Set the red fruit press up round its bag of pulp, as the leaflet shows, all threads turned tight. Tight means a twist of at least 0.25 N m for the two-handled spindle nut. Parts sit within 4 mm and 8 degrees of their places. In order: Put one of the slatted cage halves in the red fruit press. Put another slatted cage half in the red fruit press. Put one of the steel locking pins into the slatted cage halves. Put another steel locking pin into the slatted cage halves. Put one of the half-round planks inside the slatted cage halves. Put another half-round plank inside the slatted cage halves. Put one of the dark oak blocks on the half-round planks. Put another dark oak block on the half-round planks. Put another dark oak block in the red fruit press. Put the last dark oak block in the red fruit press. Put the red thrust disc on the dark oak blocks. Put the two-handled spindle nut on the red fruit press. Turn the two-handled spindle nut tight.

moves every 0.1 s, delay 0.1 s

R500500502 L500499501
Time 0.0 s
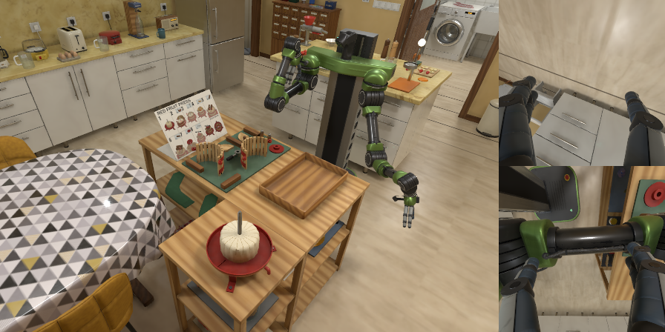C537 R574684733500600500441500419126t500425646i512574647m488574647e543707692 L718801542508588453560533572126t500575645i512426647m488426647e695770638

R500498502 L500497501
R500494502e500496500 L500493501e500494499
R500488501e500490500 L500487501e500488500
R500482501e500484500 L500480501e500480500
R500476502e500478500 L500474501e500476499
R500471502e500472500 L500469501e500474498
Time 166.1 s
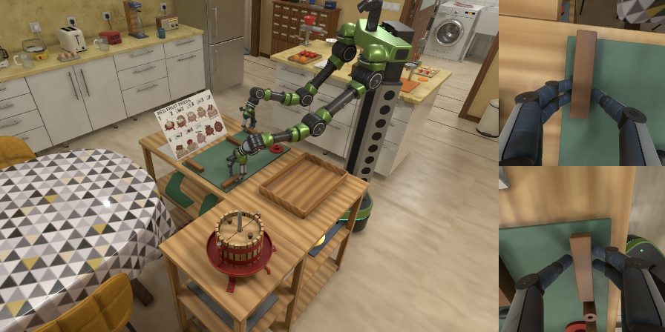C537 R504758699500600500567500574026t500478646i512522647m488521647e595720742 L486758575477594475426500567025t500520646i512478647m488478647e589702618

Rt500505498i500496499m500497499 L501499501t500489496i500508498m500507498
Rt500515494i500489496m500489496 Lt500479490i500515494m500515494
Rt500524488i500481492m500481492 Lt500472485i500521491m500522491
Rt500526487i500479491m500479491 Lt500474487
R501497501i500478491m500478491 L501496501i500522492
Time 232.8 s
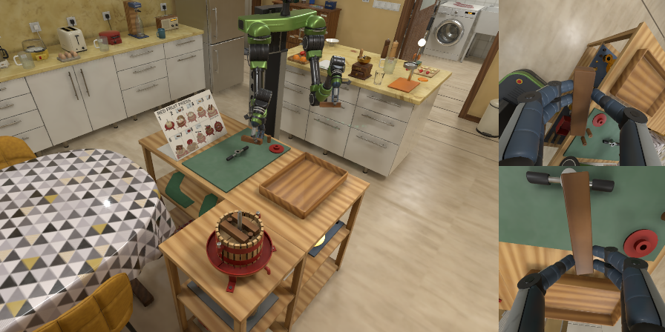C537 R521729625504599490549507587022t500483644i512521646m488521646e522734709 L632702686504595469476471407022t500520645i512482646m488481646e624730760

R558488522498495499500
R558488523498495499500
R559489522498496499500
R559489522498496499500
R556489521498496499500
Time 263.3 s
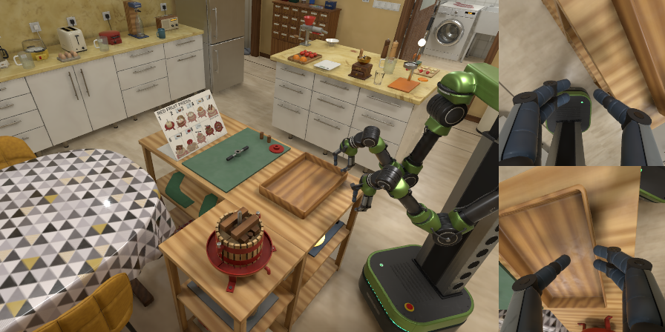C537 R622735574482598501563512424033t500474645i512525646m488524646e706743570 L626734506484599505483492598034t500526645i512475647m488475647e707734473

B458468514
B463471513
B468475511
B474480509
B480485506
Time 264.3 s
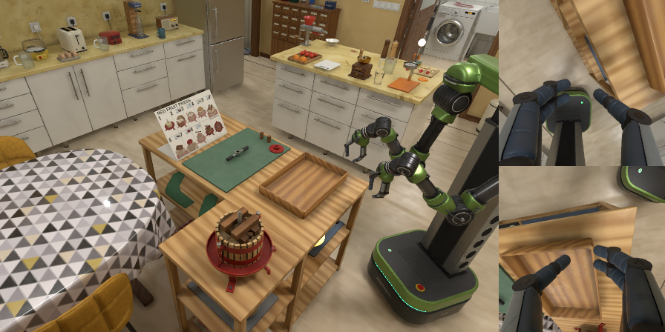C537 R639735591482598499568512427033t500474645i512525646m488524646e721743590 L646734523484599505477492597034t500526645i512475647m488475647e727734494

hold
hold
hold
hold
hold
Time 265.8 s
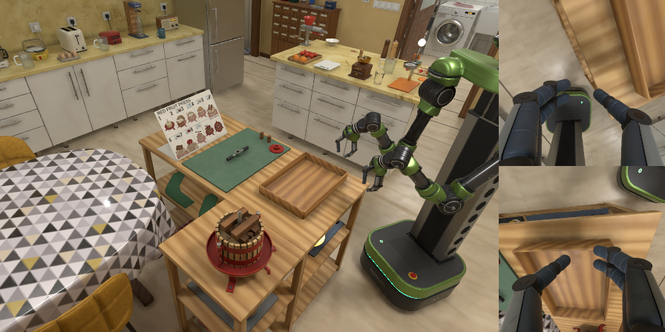C537 R629735603482598498574512434033t500474645i512525646m488524646e710743609 L642734536483599503469491595034t500526645i512475647m488475647e725734514

B497432534
B497431535
B498431536
B498432535
B497435533
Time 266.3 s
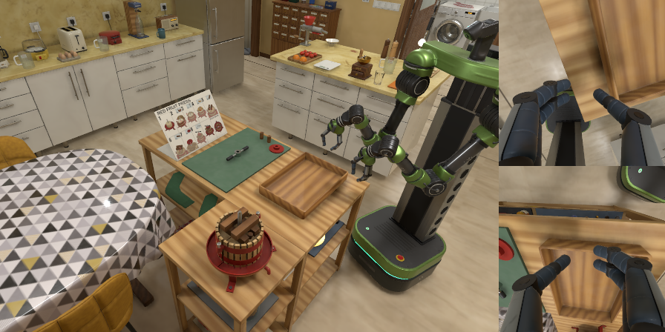C537 R611735620483598495583512445033t500474645i512525646m488524646e689743640 L633734556483599501456492589034t500526645i512475647m488475647e718734548

B497439531
B498444529
B498451525
B498459521
B498467517
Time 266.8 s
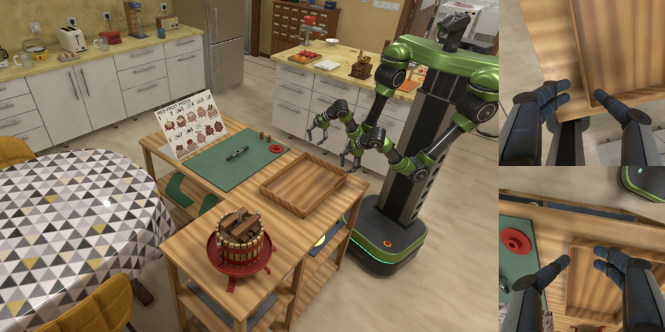C537 R595735632484598494588512454033t500474645i512525646m488524646e672743658 L624734570483599499446492584034t500526645i512475647m488475647e710734569

B498476513
B499486507
B499494503
B500494502
B500486504
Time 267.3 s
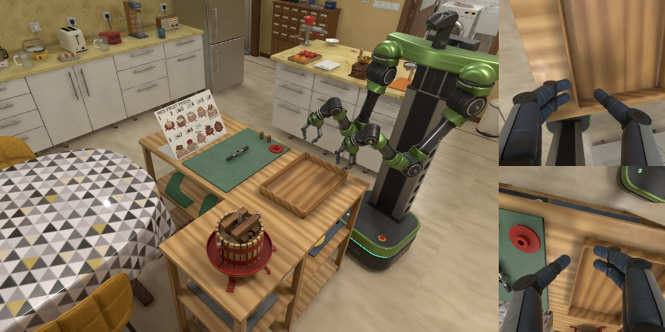C537 R590735634484598493589512457033t500474645i512525646m488524646e667743663 L622734573483599498444492582034t500526645i512475647m488475647e708734575

B500475506
B499465508
B499457511
B499450513
B499444514
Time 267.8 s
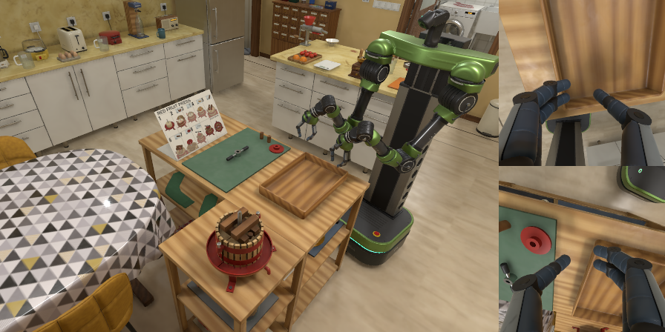C537 R581735643484598493591512460033t500474645i512525646m488524646e655743676 L614734583483599498441492581034t500526645i512475647m488475647e698734590

B499439516
B499435517
B499433518
B499431518
B500431518
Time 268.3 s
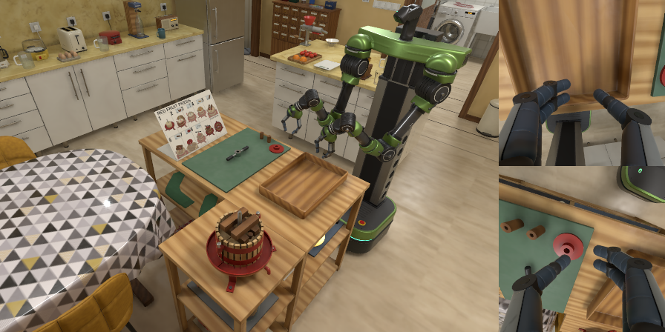C537 R560735661484598492593512465033t500474645i512525646m488524646e631743698 L597734603483599497436492577034t500526645i512475647m488475647e680734615

B500432517
B499435517
B499439516
B499445514
B499452512
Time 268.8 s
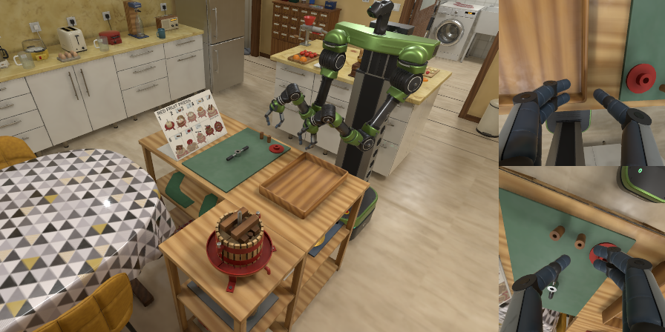C537 R537735677485598491595512471033t500474645i512525646m488524646e607743718 L577734621484599496432492573034t500526645i512475647m488475647e661734638

B499459511
B500468509
B500477506
B500486503
hold
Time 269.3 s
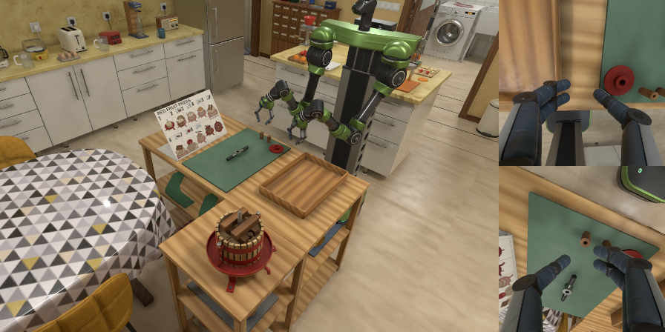C537 R525735685485598490596512474033t500474645i512525646m488524646e595743727 L567734630484599495429492570034t500526645i512475647m488475647e651734648

hold
hold
hold
hold
hold
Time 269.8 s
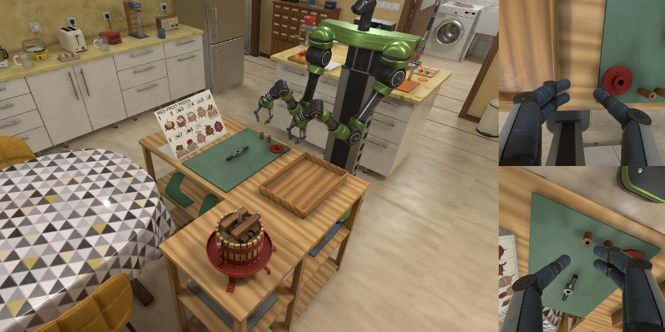C537 R525735685485598490596512474033t500474645i512525646m488524646e595743727 L567734630484599495429492570034t500526645i512475647m488475647e651734648

hold
hold
L495502507500500499500t500501500i500499500m500499500
L487506515501500497500t500510500i500490500m500491500
L477510524501501495500t500516500i500484500m500484500
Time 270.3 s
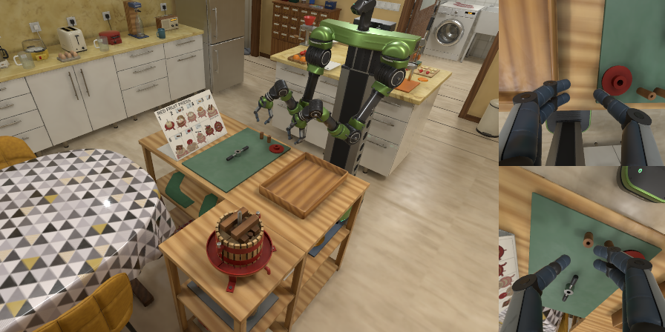C537 R525735685485598490596512474033t500474645i512525646m488524646e595743727 L566735632484599495429492570035t500526646i512475647m488474647e650733649

L471513529502501494500
L468515532502501493500
L468515533502501493500
L472513530502501494500
L477511526502501495500
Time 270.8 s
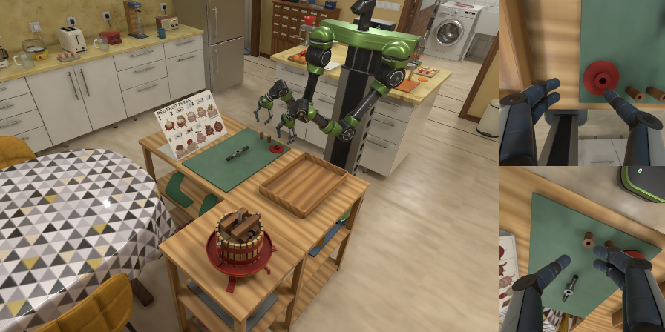C537 R525735685485598490596512474033t500474645i512525646m488524646e595743727 L553741645495600498430498571065t500542645i512460647m488460647e640728653

L483508518501501497500
L489505512501501498500
L495502506
hold
hold
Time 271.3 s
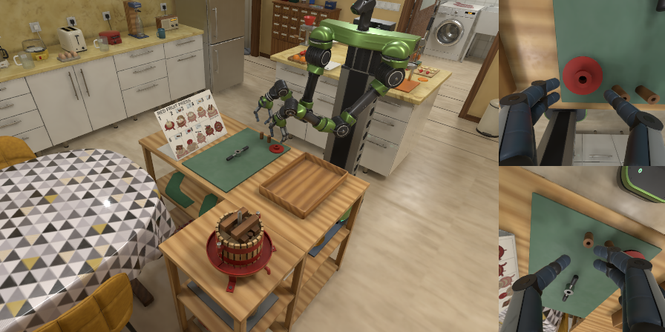C537 R525735685485598490596512474033t500474645i512525646m488524646e595743727 L547744652500600500431500572065t500542645i512459647m488459647e636725655

hold
L500509501t500496500i500504500m500504500
L500519501t500495500i500505500m500505500
L500527502t500495500
L500527501t500495500i500505500m500505500
L500524501499499500500t500495500i500505500m500505500
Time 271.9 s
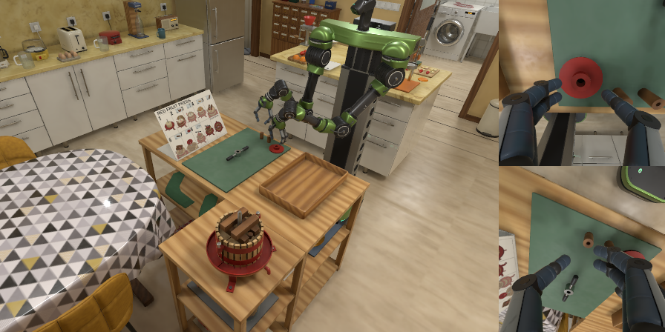C537 R525735685485598490596512474033t500474645i512525646m488524646e595743727 L546751652500600500431500572056t500537646i512464647m488464647e638727655

L501521500t500495500i500505500m500505500
L501516501t500495500i500506500m500506500
L502511500500500500500t500495500i500506500m500506500
L502505500t500495500i500506500m500506500
Lt500495500i500506500m500506500
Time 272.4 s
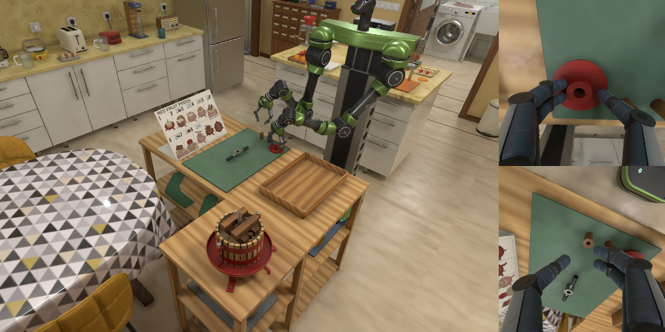C537 R525735685485598490596512474033t500474645i512525646m488524646e595743727 L546759652500600499430501572041t500530646i512471647m488471647e639728656

L501500500t500495500i500506500m500506500
Lt500495500i500501500m500506500
Lt500495500m500501499
Lt500499500i500503499m500503499
Lt500490497i500512497m500511497
Lt500480492i500520494m500520494
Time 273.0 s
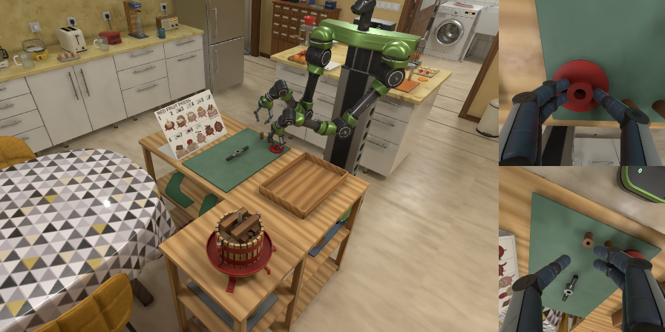C537 R525735685485598490596512474033t500474645i512525646m488524646e595743727 L546759652500600499430501572031t500523646i512475647m488475647e639728656

Lt500474488i500525491m500525491
Rt500495500i500504500m500505500 L501497501i500523491
Rt500487500i500513500m500514500 L501488501t500474488
R500499499t500485500i500515500m500516500 L501476499
R496500492500502499500 L502464494500499501500
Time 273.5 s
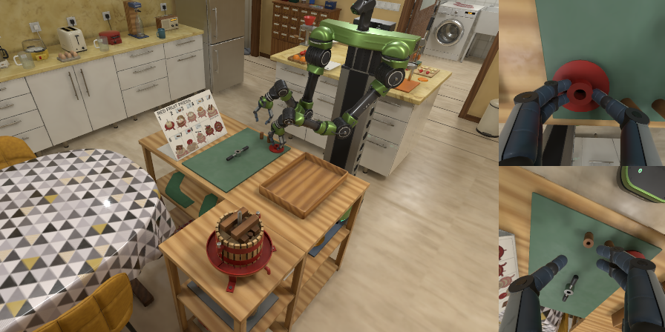C537 R524735685485598490596512474054t500464646i512535647m488535646e595743727 L546756652500600499430501572028t500522645i512477647m488477647e639728656

R490502484500504498500t500494500m500506500 L503457486500497501500
R482505473501507497500 L506461470500493500500
R476506465501509497500 L509469455500489500500
R471507458501511496500 L512478443500487499500
R469507454501512496500 L512481439500486500500
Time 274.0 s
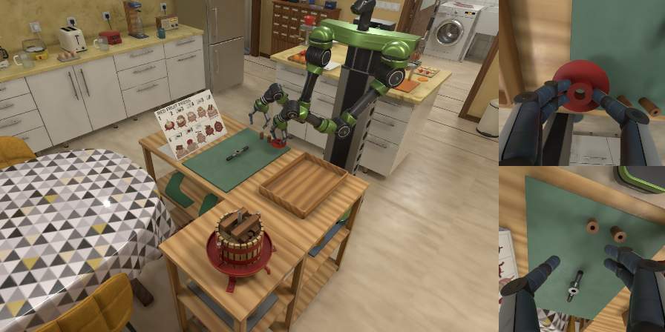C537 R516737673489599493593508464065t500458646i512540646m488540646e586739717 L548742638500600500423500563028t500522645i512477647m488477647e636725649

R467507453501512496500 L512482439500486500500
R467508452501512496500 L513483439500485500500
R467508452501512496500 L513482439500485500500
R467508452501513496500 L513482439500486500500
R468507454502512497500 L513482439499486500500
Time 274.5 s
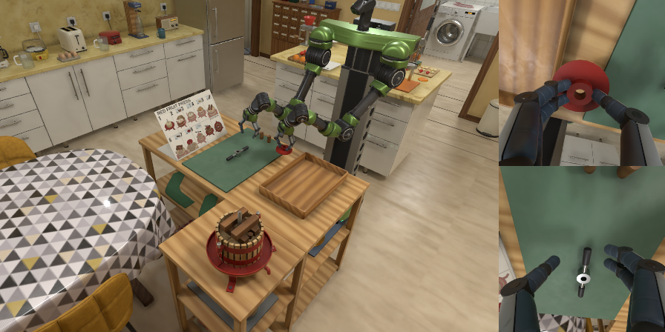C537 R501742652496600497585502447065t500458646i512540646m488540646e571727699 L553735610500600500410500544028t500522645i512477647m488477647e636721637

R470506457502511497500 L513482439499486500500
R475505464501509498500 L512483441499486500500
R480504471500508498500 L511484445500487500500
R486503479500506499500 L510486453500489500500
R491501486500504499500 L509487462499491500500
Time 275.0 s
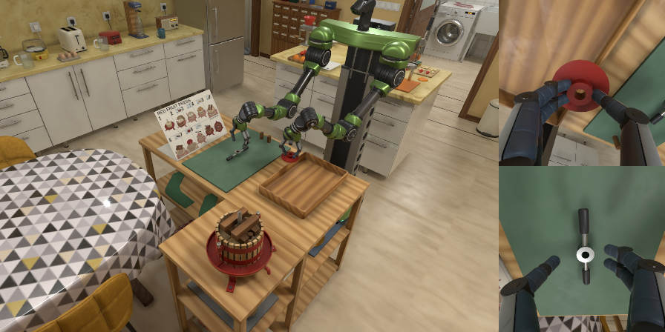C537 R490744636500600500576500436065t500458646i512540646m488540646e560712686 L558729585501600500403500525028t500522645i512477647m488477647e636715625

R496500493 L507490473499493500500
L505493482499495500500
L503495490
hold
hold
